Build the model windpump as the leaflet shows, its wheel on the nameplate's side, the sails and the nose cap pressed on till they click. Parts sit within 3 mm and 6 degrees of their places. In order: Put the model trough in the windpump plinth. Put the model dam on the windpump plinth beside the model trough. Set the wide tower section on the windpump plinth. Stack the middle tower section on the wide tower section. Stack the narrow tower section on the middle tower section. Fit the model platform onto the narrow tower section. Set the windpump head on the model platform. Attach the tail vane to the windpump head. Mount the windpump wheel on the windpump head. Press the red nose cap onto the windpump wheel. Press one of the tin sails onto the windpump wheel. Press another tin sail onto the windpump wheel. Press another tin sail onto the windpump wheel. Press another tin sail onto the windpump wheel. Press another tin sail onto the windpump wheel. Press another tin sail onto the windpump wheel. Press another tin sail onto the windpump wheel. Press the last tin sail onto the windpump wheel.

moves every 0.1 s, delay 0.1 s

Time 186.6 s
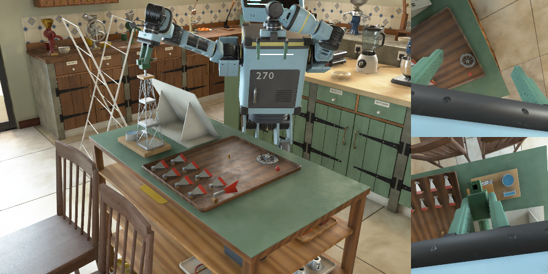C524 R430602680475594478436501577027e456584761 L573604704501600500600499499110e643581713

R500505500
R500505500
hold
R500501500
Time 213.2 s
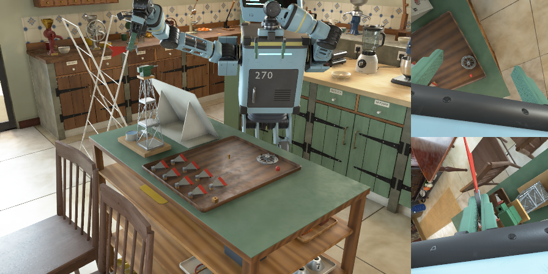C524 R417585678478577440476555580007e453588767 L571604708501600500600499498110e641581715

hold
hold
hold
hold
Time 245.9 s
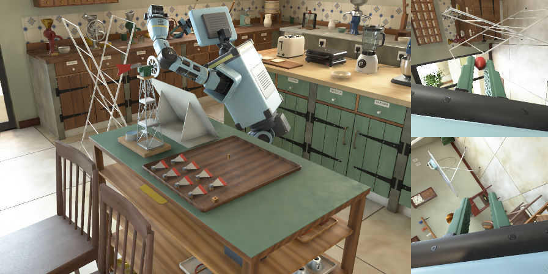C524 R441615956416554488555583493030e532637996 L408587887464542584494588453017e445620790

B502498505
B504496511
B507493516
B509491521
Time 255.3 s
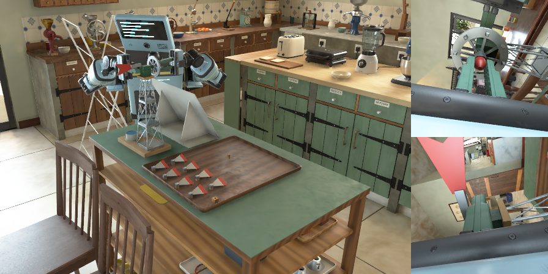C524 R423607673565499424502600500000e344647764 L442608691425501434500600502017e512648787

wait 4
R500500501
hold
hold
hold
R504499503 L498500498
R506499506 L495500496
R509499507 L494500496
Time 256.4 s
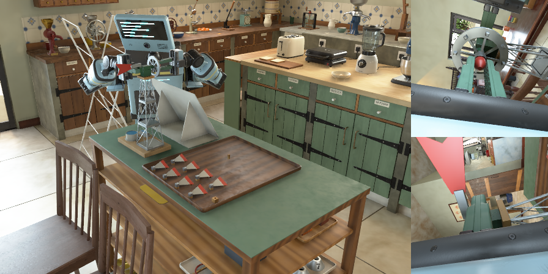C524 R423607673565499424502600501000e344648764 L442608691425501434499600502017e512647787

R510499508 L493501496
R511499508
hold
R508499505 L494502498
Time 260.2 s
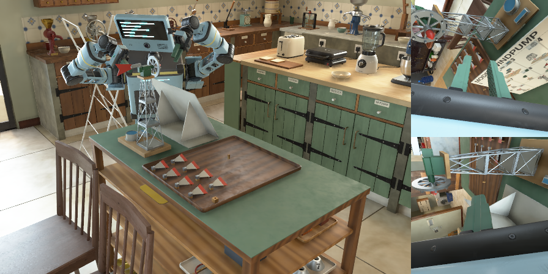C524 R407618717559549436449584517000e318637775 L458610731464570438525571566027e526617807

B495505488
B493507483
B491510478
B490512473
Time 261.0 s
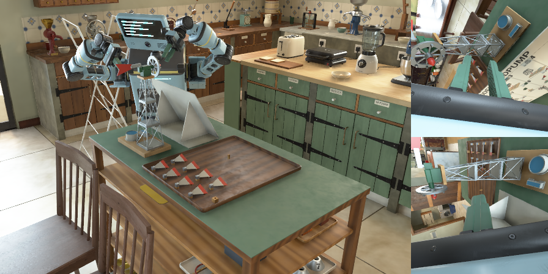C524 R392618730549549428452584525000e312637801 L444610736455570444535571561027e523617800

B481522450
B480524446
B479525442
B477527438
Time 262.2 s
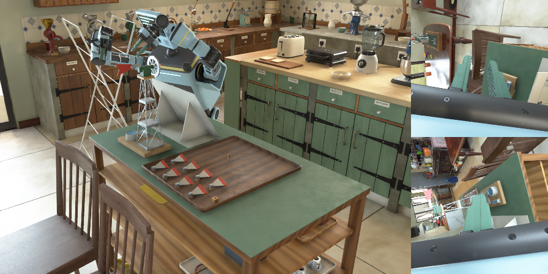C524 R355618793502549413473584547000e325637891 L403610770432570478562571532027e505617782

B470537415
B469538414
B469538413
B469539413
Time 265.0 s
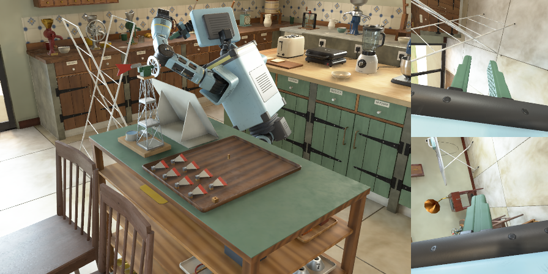C524 R441618946413549492544584530000e541637982 L421610897472570566537571440027e440617797

B493507483
B495505488
B497503493
B498502499
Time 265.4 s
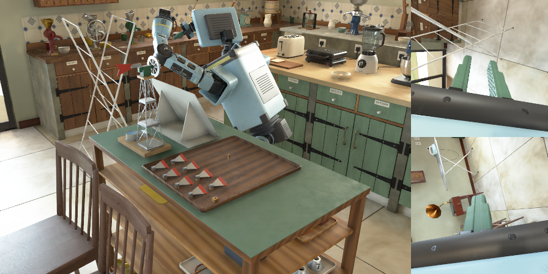C524 R445618947413549495546584529000e547637979 L424610899475570567535571439027e439617799

B494504504
B485509510
B476515515
L503497495501500500500 B467521520
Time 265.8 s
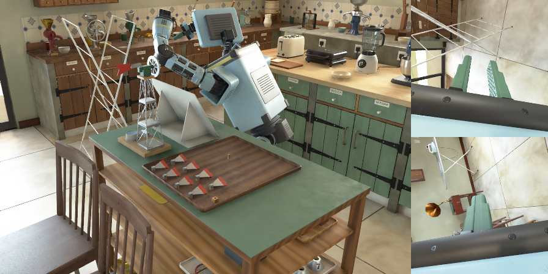C524 R445619939413549492545584530000e546637973 L425610890473570566537571440027e443617790

B460525525
B454528529
L501500499 B449531532
B446533534
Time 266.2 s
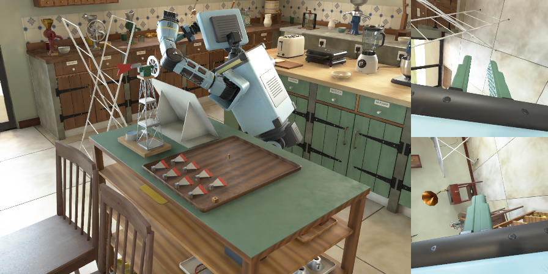C524 R447618913414549486543584533000e546637958 L431610863469570564541571443027e453617769

B444534536
B443534537
B443534536
B446533534
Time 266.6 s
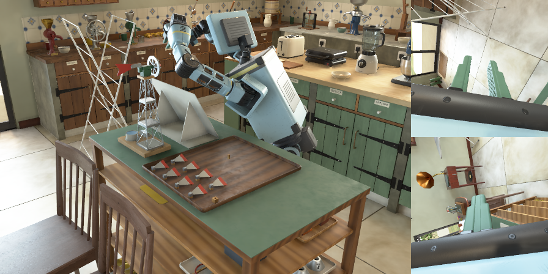C524 R455618870416549476538584538000e547637924 L445610819461570560547571448027e481617724

B449531532
B455527529
B461524525
B468520520
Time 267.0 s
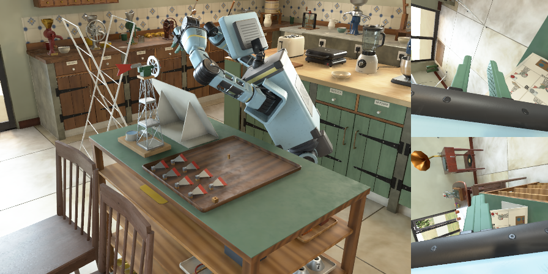C524 R464618840419549469535584541000e551637902 L459610788456569557552572453027e503617697

B476515515
B485510510
B493504505
hold
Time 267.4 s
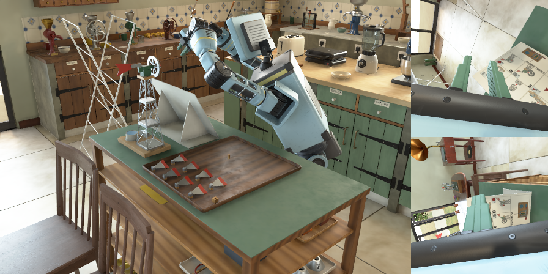C524 R469618829420549466533584542000e553637894 L465610776454569555553572455027e512617687

hold
hold
hold
hold
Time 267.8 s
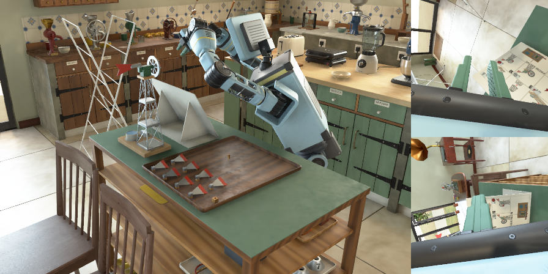C524 R468618830420549466534584542000e553637894 L464610777454570555553571454027e512617688

hold
hold
L504500482501495497500
L509500462503489494500
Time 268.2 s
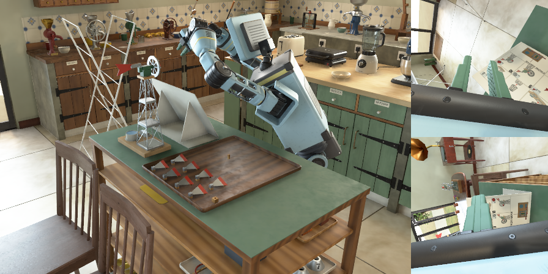C524 R468618830420549466534584542000e553637894 L465610775454570554556571456027e512617686

L512500445506481491500
L512503438507474487500e512512462
L510505434508471486500e514512463
L508507434509470486500e519511462
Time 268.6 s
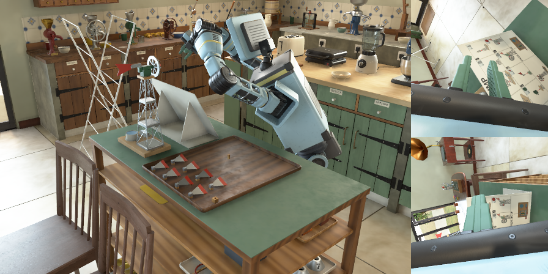C524 R468618830420549466533584542000e553637894 L469611753449572546574564481027e516620673

L507509433510470486500e522511462
L505511433510470487500
L503514434510471488500
L500517435510470488500
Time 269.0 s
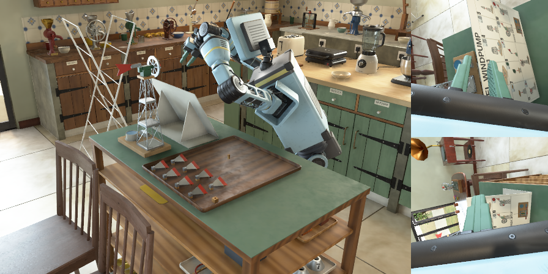C524 R468618830420549466533584542000e553637894 L472614724445577533583548526027e525625657

L498520436510470488500
L496522436510470488500
L493525438509471489500e521517479
L491528439509471490500
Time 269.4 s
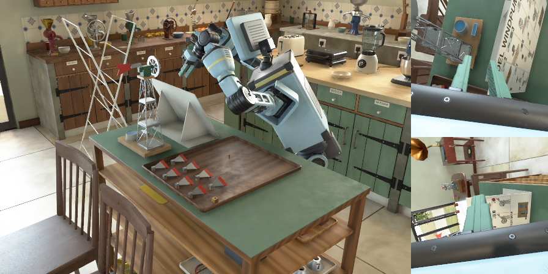C524 R468618830420549466534584542000e553637894 L471623696447582521569527567027e534633645

L489530441509471491500
L487533443508471491500
L484536446507471491500
L483538448507472491500
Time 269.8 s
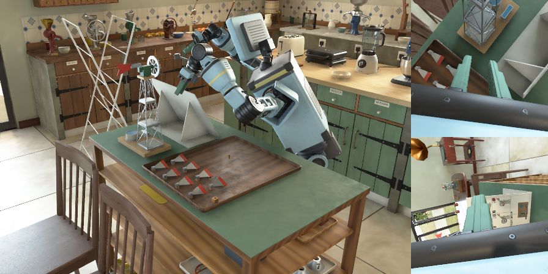C524 R468618830420549466534584542000e553637894 L465639668453588508531508595027e542643638

L481540451506473492500
L480541453505473493500
L478544456504473494500
L477546459504474494500e493503503
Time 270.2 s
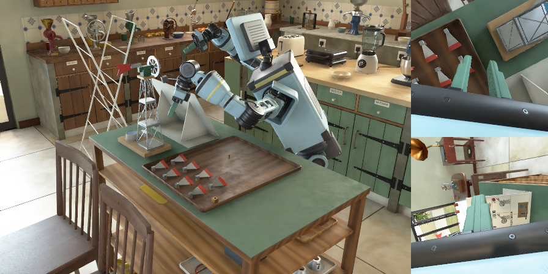C524 R468618830420549466534584542000e553637894 L456657647462592498491498600027e542647637

L475547462503476494500
L475548464502476495500
L475551468501476495500
L476550472500477496500
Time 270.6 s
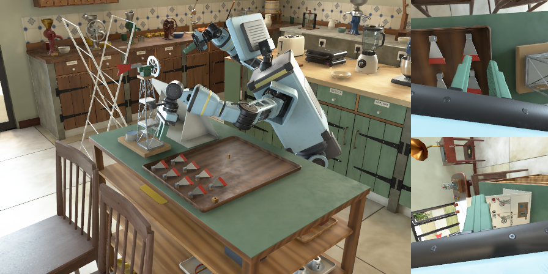C524 R468618830420549466534584542000e553638894 L446678631473596490455497589027e535649641

L480544480499482497500
L485534487499489498500
L492519494
L497506499500499501500
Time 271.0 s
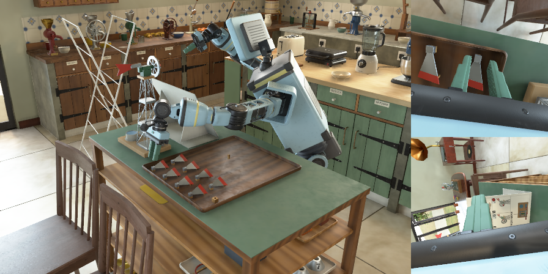C524 R468618830420549466534584542000e553638894 L440693625479596484440500580027e528652646

hold
L499499501500500500500
hold
hold
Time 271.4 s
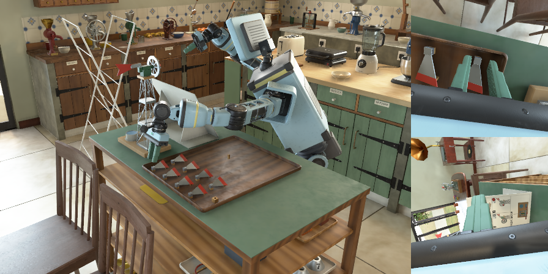C524 R468618830420549466534584542000e553638894 L440693625478596485439499579027e528652646

hold
hold
L502511501
L503521502499501499500
L501524499
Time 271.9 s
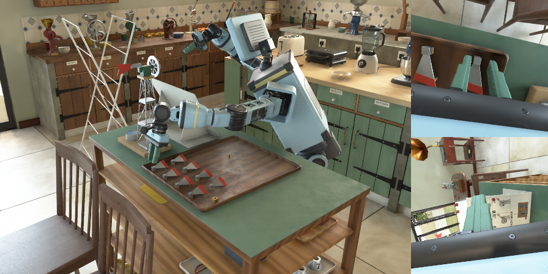C524 R468618830420549466534584542000e553638894 L441697625479596484440500580027e529653645

L498519498
L498511498
hold
hold
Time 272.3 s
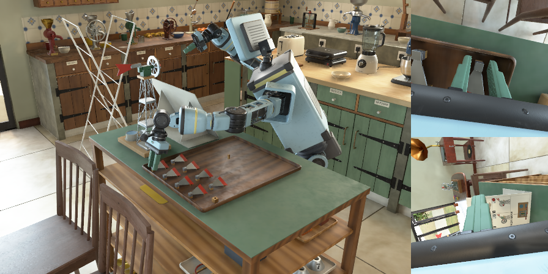C524 R468618830420549466534584542000e553638894 L440703625479596484440500580027e528655645

L500500500500500500473
L500500500
hold
hold
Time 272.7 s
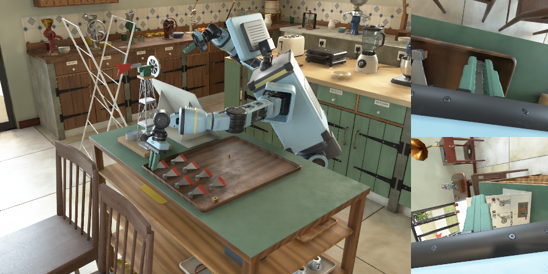C524 R468618830420549466534584542000e553638894 L440703625479596484440500580012e528655645

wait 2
L500492500
L500482500
L501470501500500501500
L502461504501501502500
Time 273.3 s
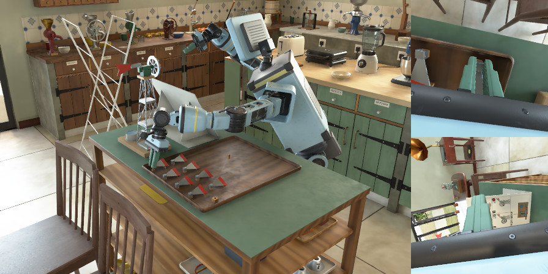C524 R468618830420549466534584542000e553638894 L440697625479596484440500580012e528653646

L507453512502503504500e511484493
L512448522504506506500
L517448531505507507500
L519452537505507507500
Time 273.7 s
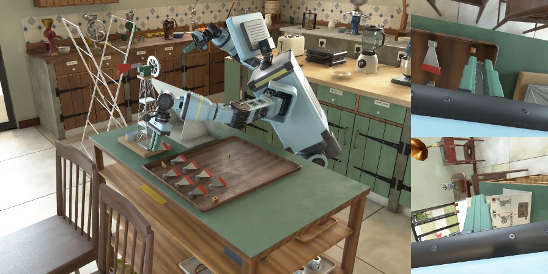C524 R468618830420549466533584542000e553637894 L444677631471595489445493583012e535647641

L518454542504507507500
L517456545504507506500
L516458548504507506500
L514460550504507506500
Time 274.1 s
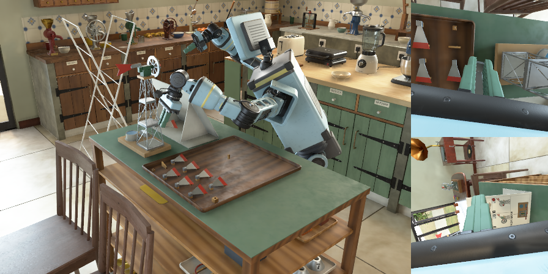C524 R468618830420549466534584542000e553637894 L451657649461592498455483588012e539645639

L512462552504506506500e498489504
L510463553504506507500e494485507
L508463554503507507500
L507464555503507506500
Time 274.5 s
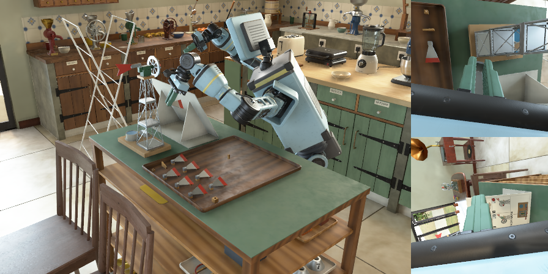C524 R468618830420549466534584542000e553638894 L456641671451587506465474590012e537640641

L504466556503506506500
L502468556503506506500
L499469557503506506500
L497470558503506506500e482476526
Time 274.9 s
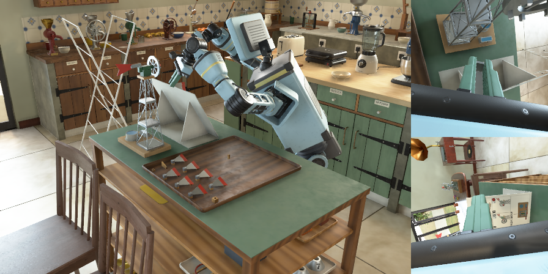C524 R468618830420549466534584542000e553637894 L458626696445582515476468592012e529632650

L494472558502506506500
L492473559502506507500
L489475559502506506500
L487477560502506506500
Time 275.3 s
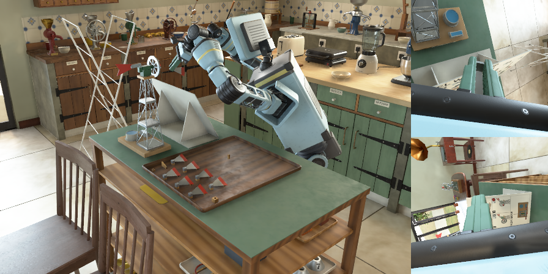C524 R468618830420549466534584542000e553637894 L455614721439576522488463592012e521623664

L484481559502505506500
L482484557501505506500
L482489547501504505500
L485493535501503504500
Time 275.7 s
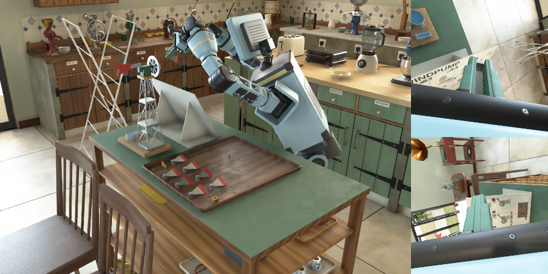C524 R468618830420549466534584542000e553637894 L448606746436571528498461592012e514617681

L492497517
L498499505
hold
hold
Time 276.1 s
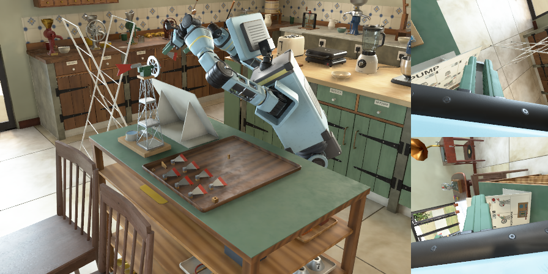C524 R468618830420549466534584542000e553637894 L445605753434569530500461592012e513616685

B501500500
B504497499
B509493496
B515488493
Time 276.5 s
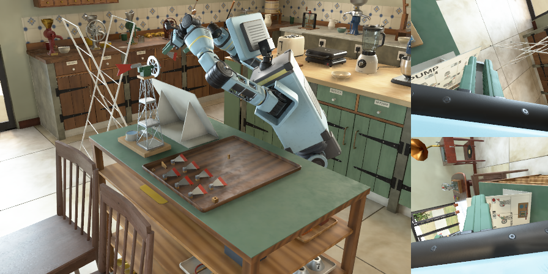C524 R467618831419549467534584542000e552637896 L444605754434569530501460592012e511616687

B521483490
B527479488
B532475486
B537471484
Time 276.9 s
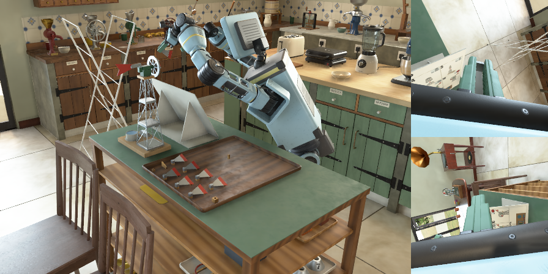C524 R461618848418549469535584541000e548637909 L435605771435569533504460592012e500616701

B541468482
B544465481
B546463480
B547462479
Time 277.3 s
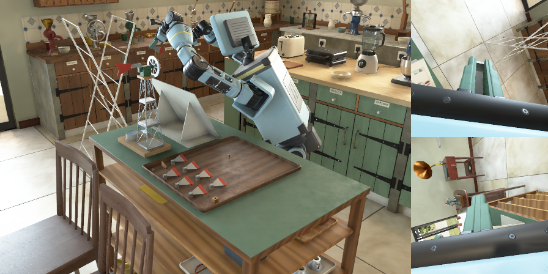C524 R450618875417549474537584539000e541637931 L420605800437569536509461591012e481616726

B548462478
B548462479
B547462479
B545464480
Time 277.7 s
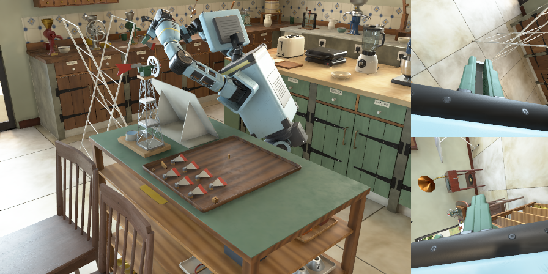C524 R441618906415549479540584536000e535637955 L406605833440569540515461591012e462616755

B542466481
B538469483
B534473485
B530477487
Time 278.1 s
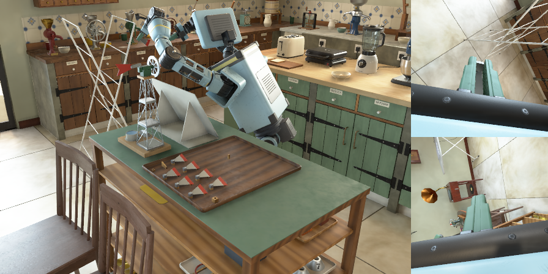C524 R435618932414549484542584534000e531637976 L396605861442569543520461590012e448616780

B525481489
B519485491
B513490494
B507495497
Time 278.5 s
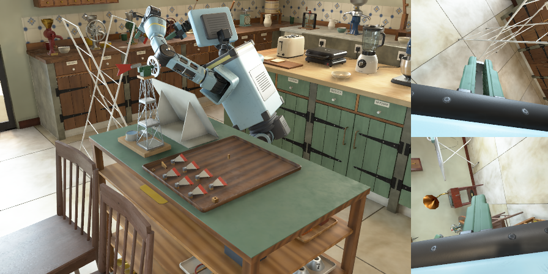C524 R432619944414549486543584533000e530637985 L391605874443569544522461589012e442616791

B502498501
B501498506
B503496511
B506493516
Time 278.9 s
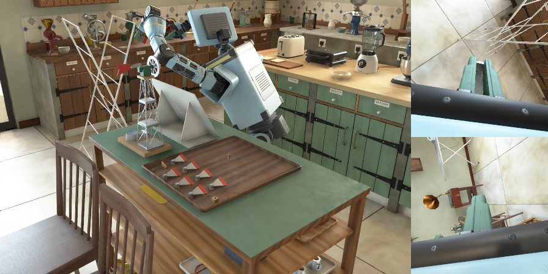C524 R430618944414549485542584534000e528637988 L391605873442569544521460589012e442616793

B508491521
B510489527
B511487532
B513485538
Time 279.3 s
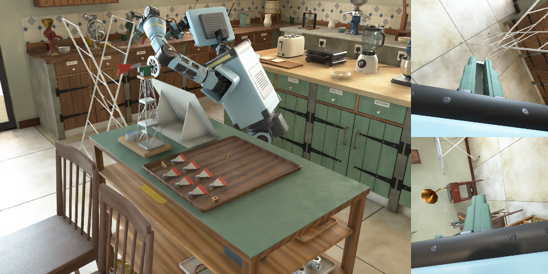C524 R423618940415549480540584536000e519637990 L388605868440569540515461591012e444616791

B514484542
B516482547
B518480551
B520478556
